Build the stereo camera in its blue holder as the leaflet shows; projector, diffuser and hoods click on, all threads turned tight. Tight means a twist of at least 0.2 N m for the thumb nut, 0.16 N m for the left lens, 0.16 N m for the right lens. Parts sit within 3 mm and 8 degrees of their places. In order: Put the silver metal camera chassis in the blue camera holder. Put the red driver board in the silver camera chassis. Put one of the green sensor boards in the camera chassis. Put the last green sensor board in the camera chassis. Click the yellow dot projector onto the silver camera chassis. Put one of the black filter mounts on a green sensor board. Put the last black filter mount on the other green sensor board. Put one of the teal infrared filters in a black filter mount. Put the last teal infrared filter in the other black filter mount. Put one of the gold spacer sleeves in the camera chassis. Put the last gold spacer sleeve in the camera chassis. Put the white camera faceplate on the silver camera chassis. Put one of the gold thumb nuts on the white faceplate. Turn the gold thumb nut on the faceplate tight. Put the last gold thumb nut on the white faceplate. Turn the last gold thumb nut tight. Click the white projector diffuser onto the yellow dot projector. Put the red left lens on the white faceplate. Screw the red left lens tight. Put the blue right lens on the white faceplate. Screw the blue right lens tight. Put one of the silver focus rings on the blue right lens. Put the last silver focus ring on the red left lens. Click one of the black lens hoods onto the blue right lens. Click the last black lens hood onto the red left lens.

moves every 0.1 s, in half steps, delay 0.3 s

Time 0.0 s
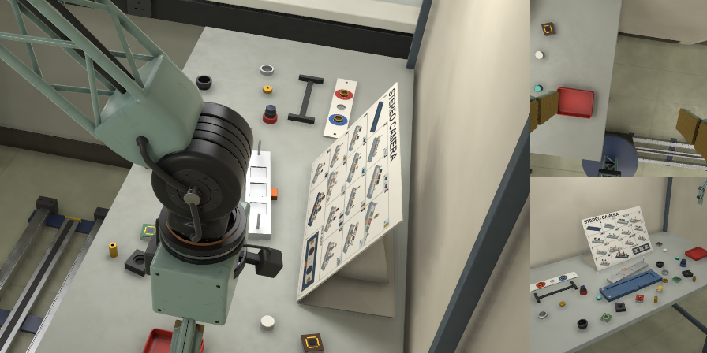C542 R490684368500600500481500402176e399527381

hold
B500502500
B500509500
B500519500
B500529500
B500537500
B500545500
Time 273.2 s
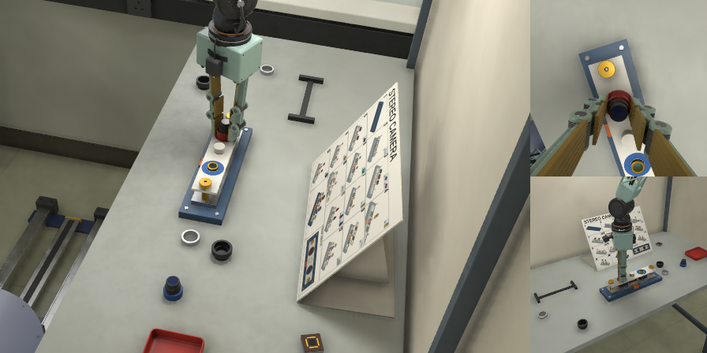C542 R492735555500600500577500436036e436549534

R500498500500584500500
R500498500500584500500
R500498500500584500500
R500498500500584500500
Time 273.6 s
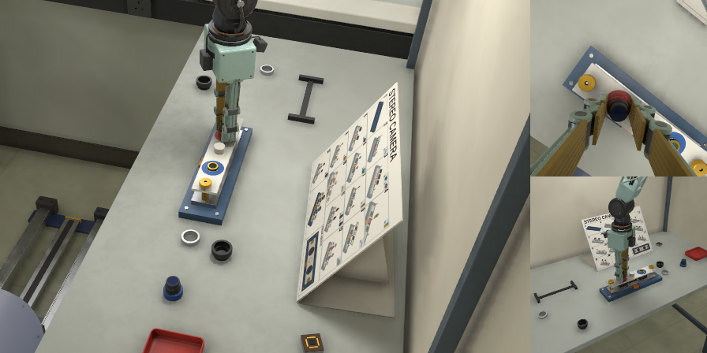C542 R492735555500600500526500403036e436549534

R500498500500584500500
R500498500500584500500
R500498500500584500500
R500498500500584500500
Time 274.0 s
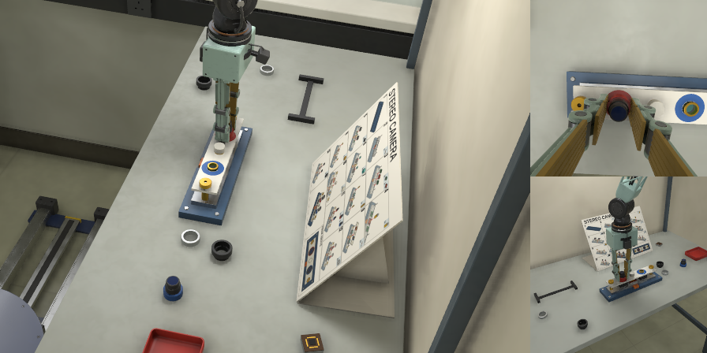C542 R492735555500600500473500404036e436549534

R500498500500584500500
R500498500500584500500
R500498500500584500500
R500498500500584500500
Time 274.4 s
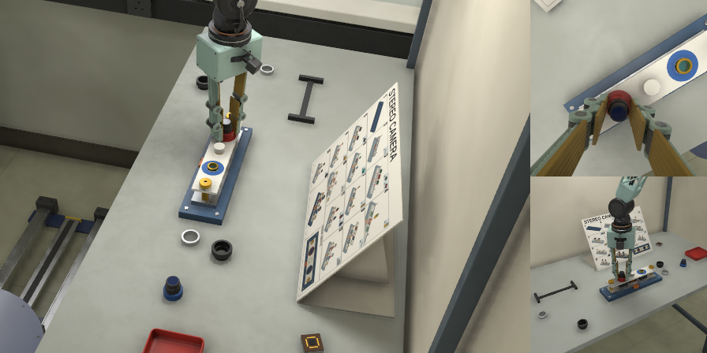C542 R492735555500600500422500437036e436549534

R500498500500584500500
R500498500500584500500
R500498500500584500500
R500498500500584500500
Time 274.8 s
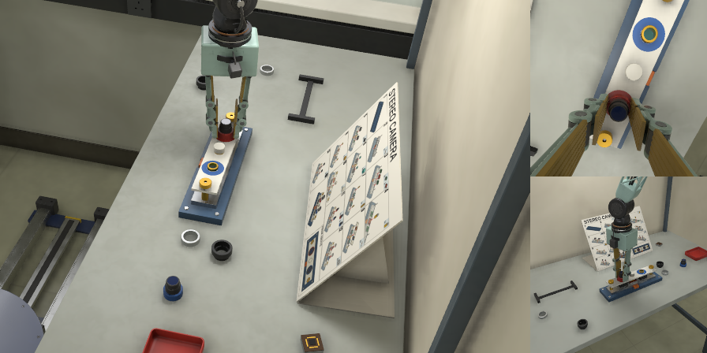C542 R492735555500600500400500501036e436549534

R500498500500584500500
R500498500500574500511
R500498500500544500500
hold
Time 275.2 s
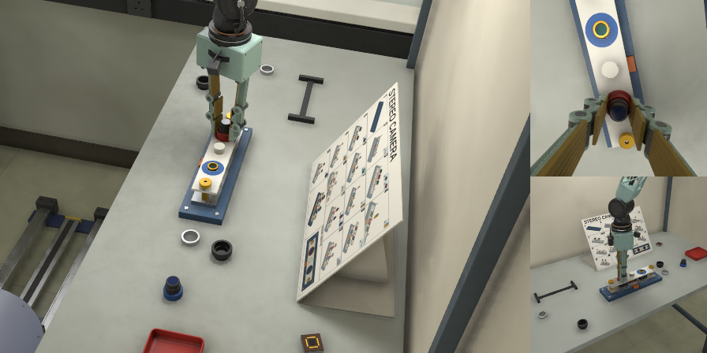C542 R492735555500600500419500559036e436549534

hold
hold
hold
R500500500500466500500
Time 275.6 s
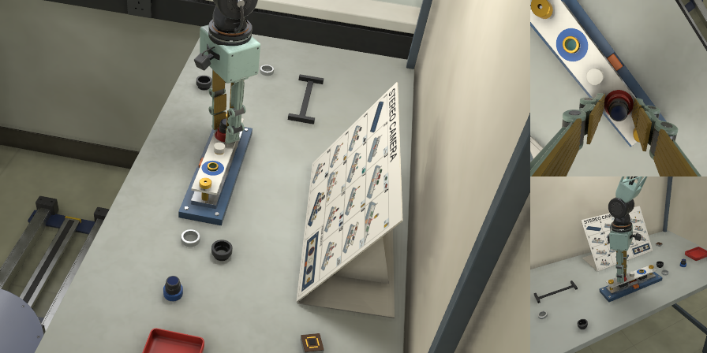C542 R493734555500600500444500583047e436548534

R500500500500432500500
R500500500500416500500
R500500500500414500500
R500500500500416500500
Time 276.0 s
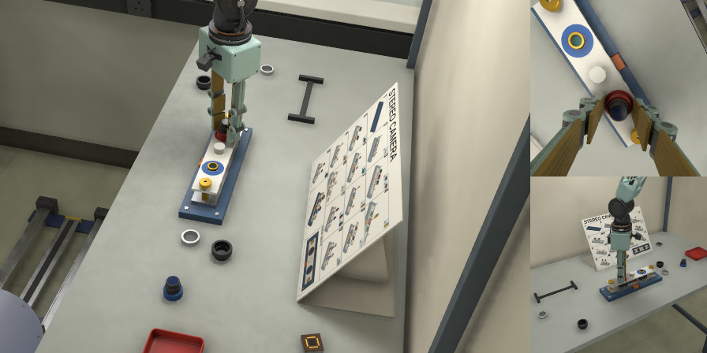C542 R493735555500600500432500573047e436548534

R500500500500416500500
R500500500500416500500
R500500500500416500500
R500500500500416500500
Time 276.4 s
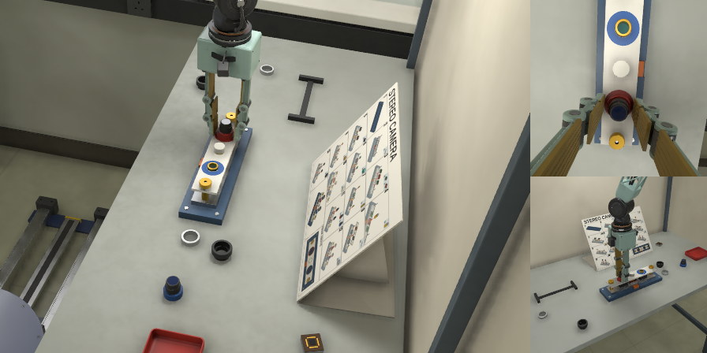C542 R493735555500600500404500527047e436548534

R500500500500416500500
R499500499500418500500
R499500499500418500500
R500500500500416500500
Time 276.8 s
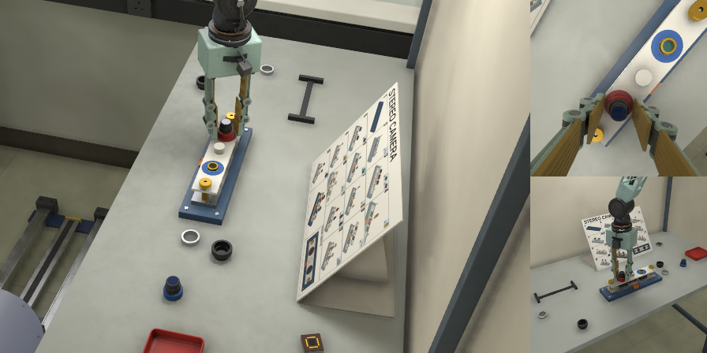C542 R493735555500600500409500459047e436548534

R501500501500416500500
R500500500500416500500
R500500500500416500500
R501500499500416500500
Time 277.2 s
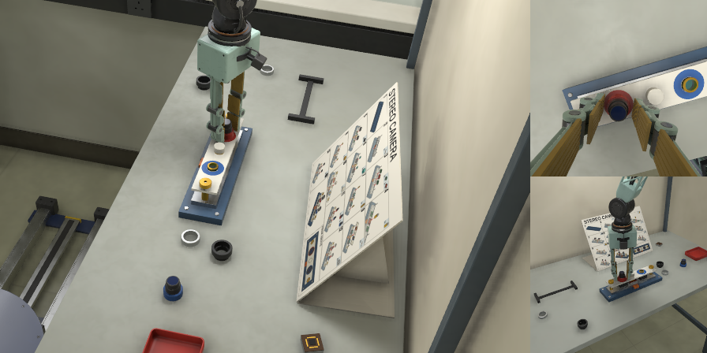C542 R492735555500600500449500414047e436548534

R501500499500416500500
R500500500500416500500
R500500500500418500500
R500500500500418500500
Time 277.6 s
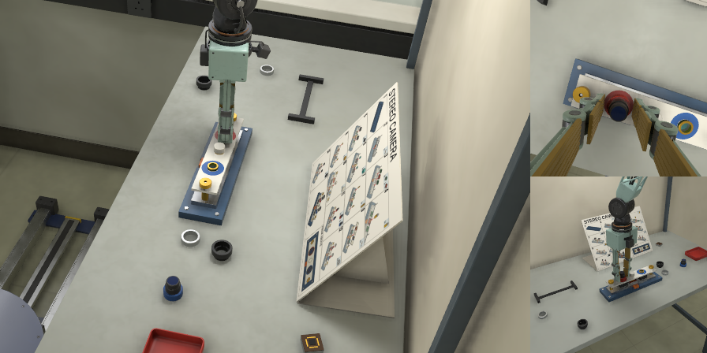C542 R493735555500600500500500400047e436548534

R500500500499416499500
R500500500499416499500
R500500500500416500500
R500500500500416500500
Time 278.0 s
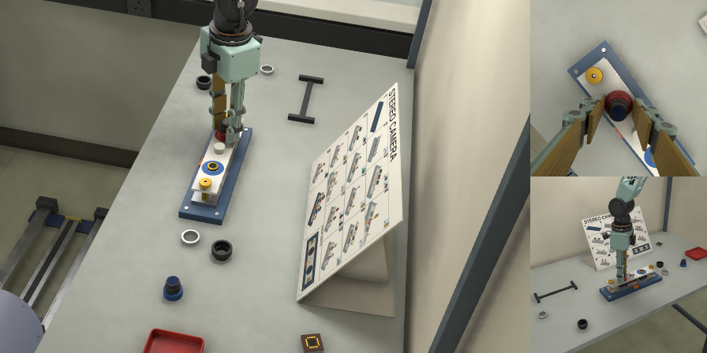C542 R493735555500600500563500422047e436548534

R500500500500416500500
R499500501500416500500
R500500500500416500500
R500500500500418500500
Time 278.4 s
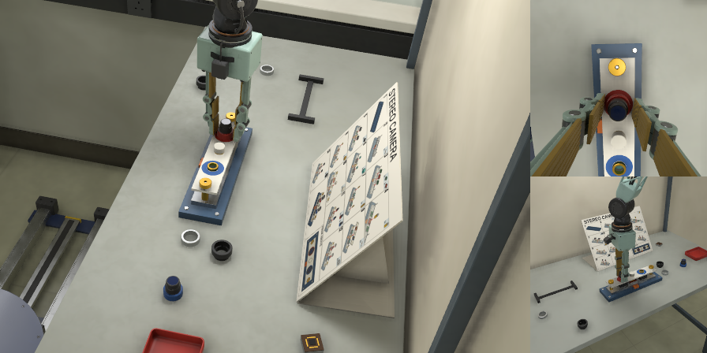C542 R493735555500600500596500473047e436548534

R500500500500418500500
R500500500500416500500
R500500500500416500500
R500500500500416500500
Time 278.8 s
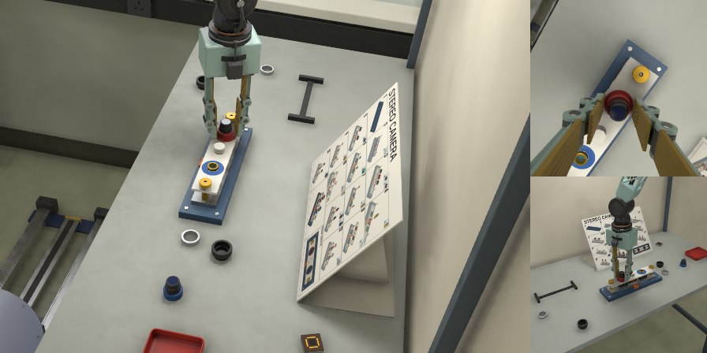C542 R493735555500600500594500533047e436548534

R500500500500416500500
R500500500500416500500
R500500500500416500500
R500500500500418500500
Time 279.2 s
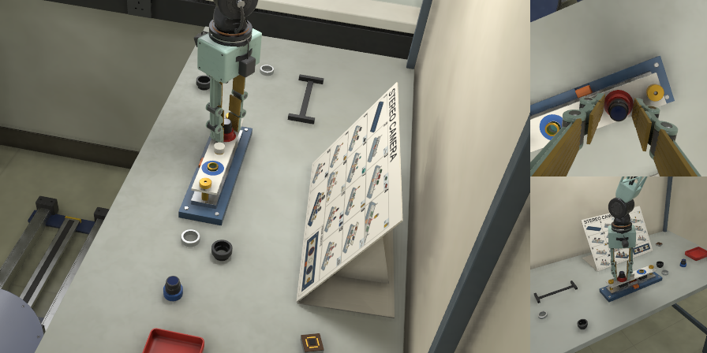C542 R493735555500600500558500582047e436549534

R500500500500426500460
R500500500500458500460
R500500500500486500460
hold
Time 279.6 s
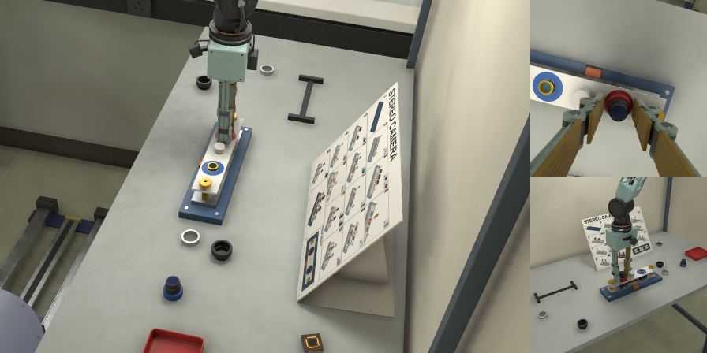C542 R492735555500600500501500600047e436549534

R500500500501500499490
R500500500500500500490
R500500500500500500490
hold
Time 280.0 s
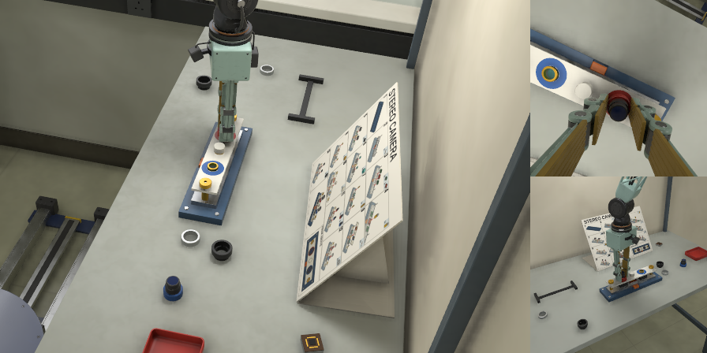C542 R492735555500600500489500599036e436549534

hold
hold
hold
R500500500500534500500
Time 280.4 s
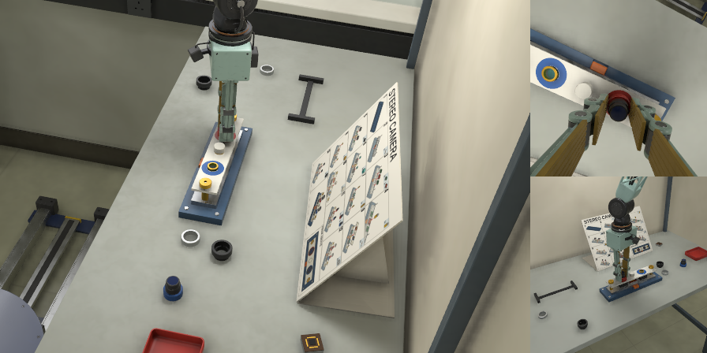C542 R492735555500600500489500599036e436549534

R500500500500570500500
R500500500500584500500
R500500500500584500500
R500500500500584500500
R500500500500584500500
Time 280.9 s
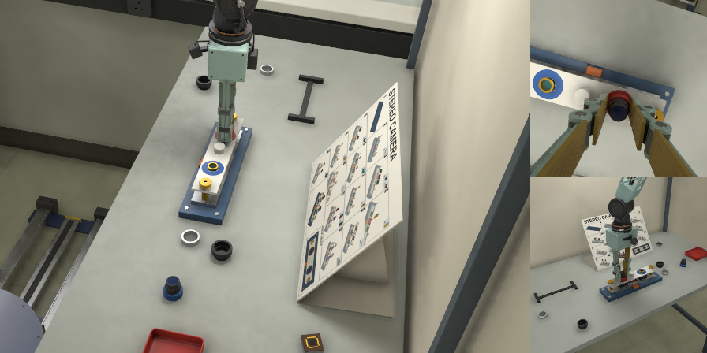C542 R492735555500600500505500600036e436549534

R500500500500584500500
R500500500500584500500
R500500500500584500500
R500500500500584500500
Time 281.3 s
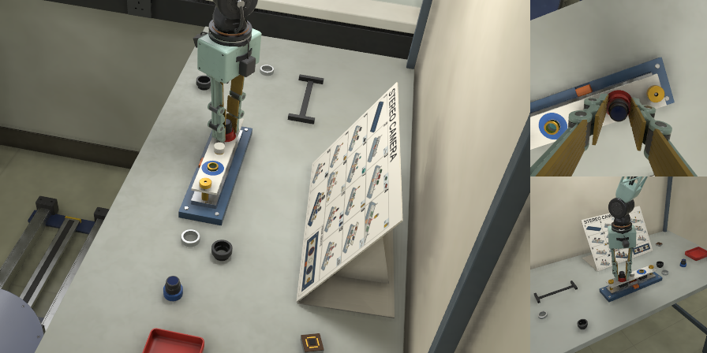C542 R492735555500600500562500579036e436549534

R500500500500584500500
R500500500500584500500
R500498500500584500500
R500498500500584500500
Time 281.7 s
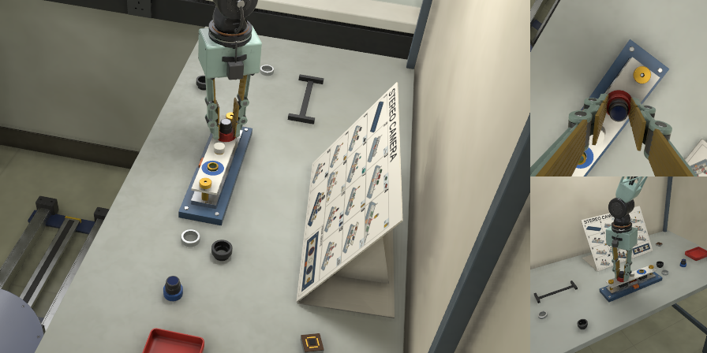C542 R492735555500600500596500529036e436549534

R500498500500584500500
R500498500500584500500
R500498500500584500500
R500498500500584500500
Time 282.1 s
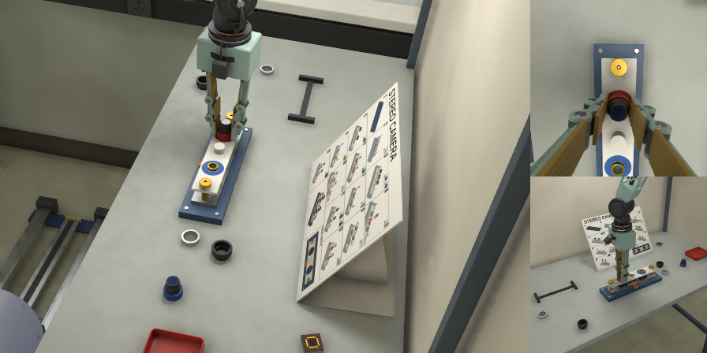C542 R492735555500600500592500461036e436549534

R500498500500584500500
R500498500500584500500
R500498500500584500500
R500498500500584500500
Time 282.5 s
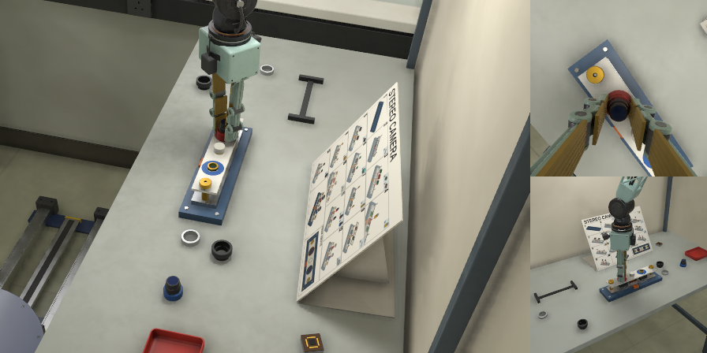C542 R492735555500600500553500415036e436549534

R500498500500582500500
R500498500500584500500
R500498500500584500500
R500498500500584500500
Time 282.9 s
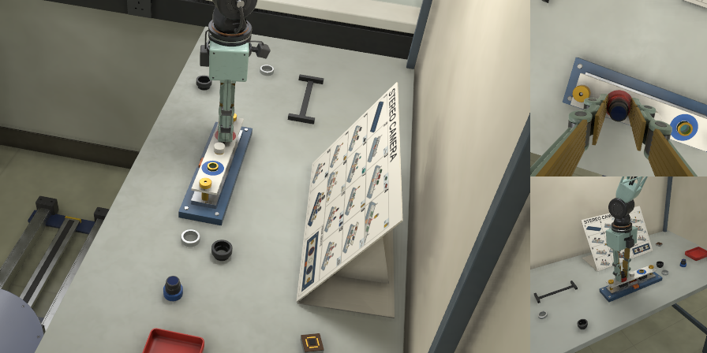C542 R492735555500600500495500400036e436549534

R500498500500584500500
R500498500500584500500
R500498500500584500500
R500498500500584500500
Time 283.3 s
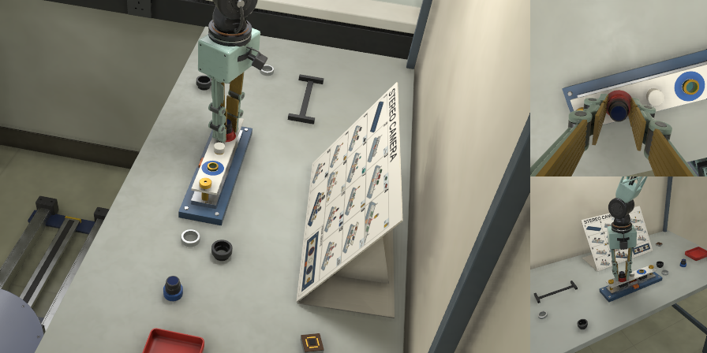C542 R492735555500600500438500421036e436549534

R500498500500584500500
R500498500500584500500
R500498500500572500500
R500500500500474500490
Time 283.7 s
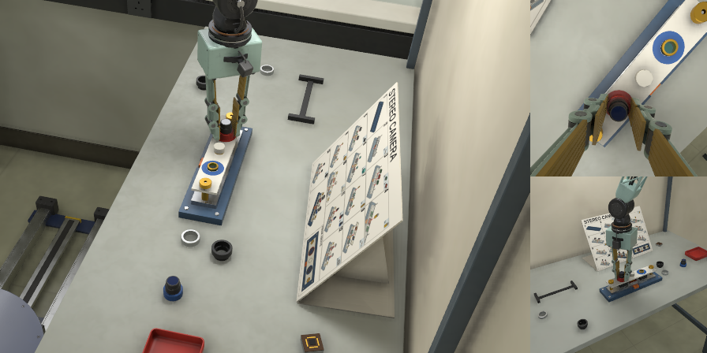C542 R492735555500600500404500471036e436549534

R500500500500446500490
R500500500500460500490
hold
hold
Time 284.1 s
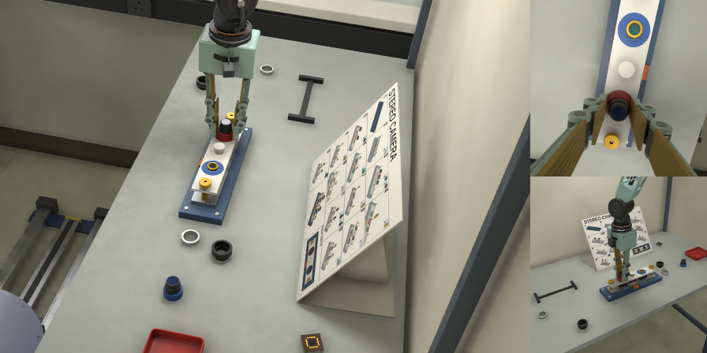C542 R492735555500600500400500506037e436549534

R500500500500500500510
hold
hold
hold
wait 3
